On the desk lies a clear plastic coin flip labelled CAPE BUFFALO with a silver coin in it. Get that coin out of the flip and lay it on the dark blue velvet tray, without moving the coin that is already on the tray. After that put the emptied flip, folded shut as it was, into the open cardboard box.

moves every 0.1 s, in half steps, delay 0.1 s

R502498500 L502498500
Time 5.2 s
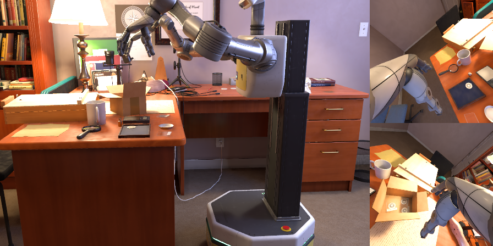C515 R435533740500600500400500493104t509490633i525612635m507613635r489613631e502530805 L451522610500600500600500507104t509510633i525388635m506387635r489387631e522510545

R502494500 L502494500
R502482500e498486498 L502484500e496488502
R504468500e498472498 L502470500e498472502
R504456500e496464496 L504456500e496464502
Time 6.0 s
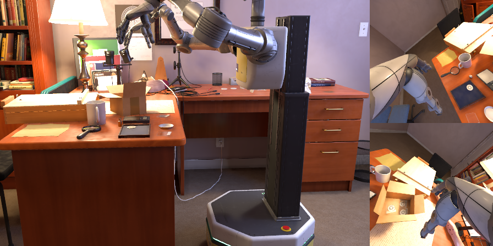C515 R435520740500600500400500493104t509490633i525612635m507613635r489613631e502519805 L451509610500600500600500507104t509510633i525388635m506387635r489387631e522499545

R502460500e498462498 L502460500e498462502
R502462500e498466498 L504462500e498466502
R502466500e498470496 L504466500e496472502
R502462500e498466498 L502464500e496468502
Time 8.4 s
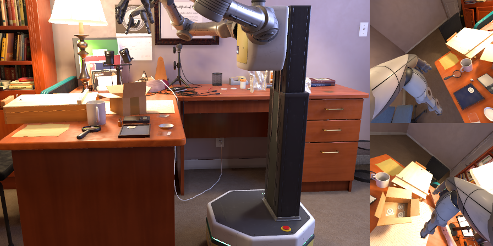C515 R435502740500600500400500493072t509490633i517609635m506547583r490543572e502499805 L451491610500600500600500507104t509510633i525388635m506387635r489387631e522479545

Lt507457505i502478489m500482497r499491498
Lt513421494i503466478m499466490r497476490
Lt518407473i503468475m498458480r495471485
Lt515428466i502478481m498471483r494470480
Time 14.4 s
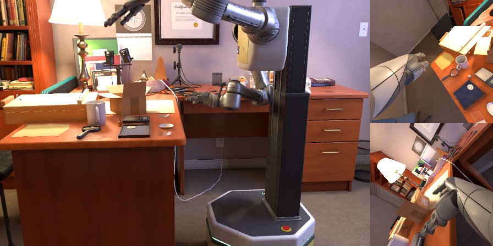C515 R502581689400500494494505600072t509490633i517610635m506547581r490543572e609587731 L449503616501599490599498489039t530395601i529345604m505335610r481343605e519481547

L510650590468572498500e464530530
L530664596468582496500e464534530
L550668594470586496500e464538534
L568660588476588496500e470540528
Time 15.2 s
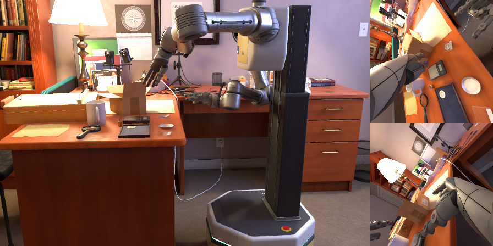C515 R502581689400500494494506600072t509490633i517610635m506547581r490543572e609587731 L465563649475590464537474411039t530395601i529345604m505335610r481343605e504494560

L538534518500524496500e496510506
L514512508500508498500e498500502
L504502502
hold
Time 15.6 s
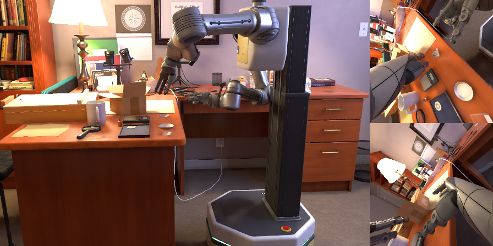C515 R502581689400500494494505600072t509490633i517610635m506547581r490543572e609587731 L474572653469589467516471406039t530395601i529345604m505335610r481343605e503497562

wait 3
L502498502
L502496504
hold
hold
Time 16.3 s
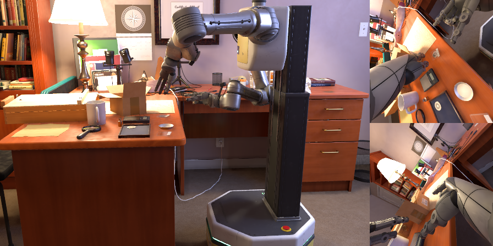C515 R502581689400500494494506600072t509490633i517610635m506547581r490543572e609587731 L474572653470590467516471406039t530395601i529345604m505335610r481343605e503497562

R500502500t501502501i500501500 L502502504
R492522486t501506501i500497501e462512506 L500520516
R484544472i500496500e436520504 L496540530500502500500
R474564462t501507500e412524500 L492556546
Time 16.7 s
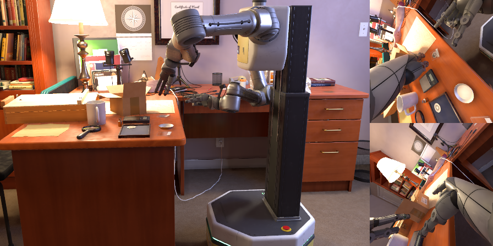C515 R501584686400500494494505600068t509493634i517608635m506547581r490543572e606588731 L474575655470590467516471406039t530395601i529345604m505335610r481343605e502498563

R468572456t501506500i500496500e392522498 L492566552
R470566458t499500500e392516496 L492568552
R478552466t499512501i500480501m501500497r500500497e412508494 L494566544502500502500
R490528482t500500499i500498500m500501500r499500500e450502496 L500556532
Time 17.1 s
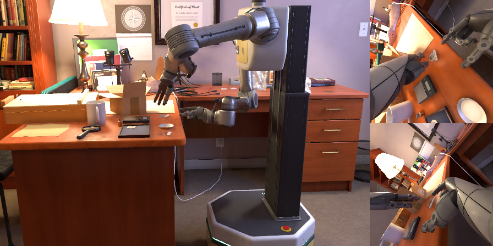C515 R494599677400499495495505600061t510498635i517603636m506547581r490543572e585593731 L471590666470590467516471406039t530395601i529345604m505335610r481343605e497511573

Rt500499498e482500500 L502546518
R502498500t500495498m500500501r500500501 L502538508
L502530502
L500520500
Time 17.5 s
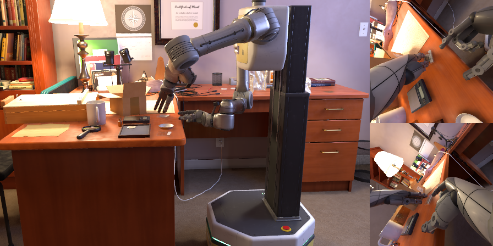C515 R493601676400500495495506600058t510500634i517601636m506547580r489543571e579593730 L471600669470590468516472405039t530395601i529345604m505335610r481343605e497520578

L502512500
hold
L502500502
hold
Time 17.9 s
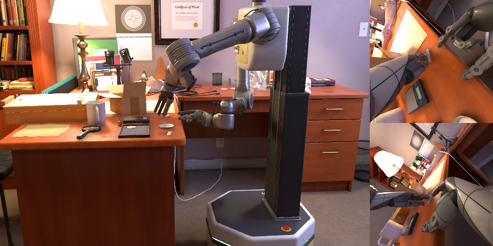C515 R493601675400500494494506600058t510500634i517601636m507547580r489543571e579593730 L471602669469590469516472405040t530395601i528345604m504334610r481343605e498523578

Li501501500
hold
L500502500i501501501
L500506500i501501502
hold
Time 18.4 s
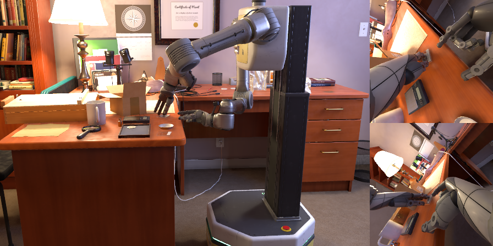C515 R493601675400500494494506600058t510500634i517601636m507547580r489543571e579593730 L471602669469590469516472405039t530395601i529345604m504334610r481343605e498523578

Li501501501
hold
Li501502502
L504502498
R502504502 L514502490496494500500m501501502
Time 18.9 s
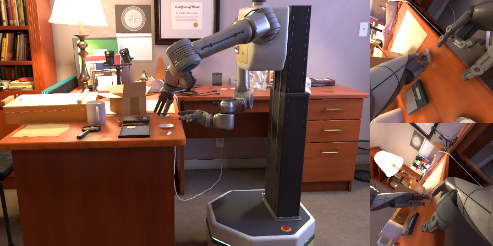C515 R493601675400500494494506600058t510500634i517601636m507547580r489543571e579593730 L471603669469590470516473405040t530395601i529344603m504334609r481343605e498524578

R502512502498500502500 L524502478496486500500i502502503
R502516500 L532502466496480500500
R502516500 L538502458496476500500m501503503
R502512500 L542502456496476498500m501504504
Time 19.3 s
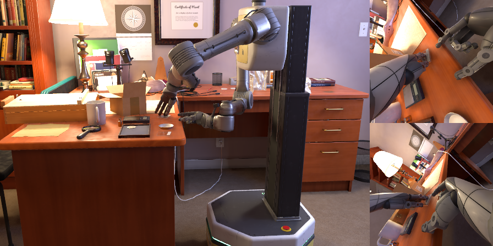C515 R493604676400499494494506600058t510500634i517601636m507547580r489543571e579593730 L475602665472590467524473407041t530395601i529344604m505333609r481343605e501526574

R502508500 L542502456496476498500i502502502
R502506502 L542502456496474498500m501502501
R502504502 L542504456496474498500m501501501
R502504502 L542504466496480500500i501502502e520512482
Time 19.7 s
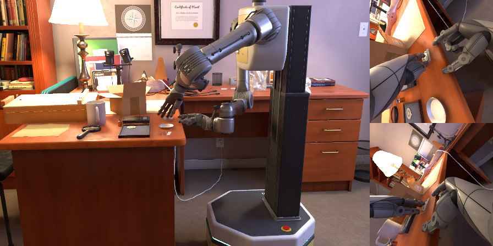C515 R493606675400499494494507600057t510500634i517601636m507547580r489543571e578593729 L484602655479590463541474413039t530395601i529345604m505335610r481343605e508530566

Ri499501499 L542502478496484500500i501503503m501502503
Rt500499500i498501499 L540502492496490498500m501502502
L538502500
L534502502496498498500i501502502
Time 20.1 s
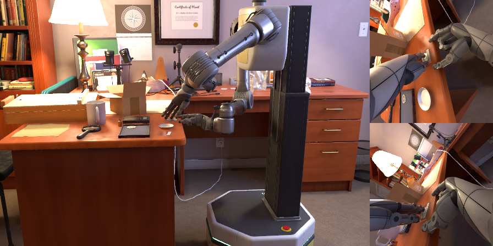C515 R493606675400499494494507600057t510501634i517602635m507547580r489543571e578593729 L491603650483590461551474418039t530395601i529345605m505335610r481343605e513534563

Ri498501500 L528502502
Rt500498500 L516502502m501501502
hold
Ri498501500 Lm501501501
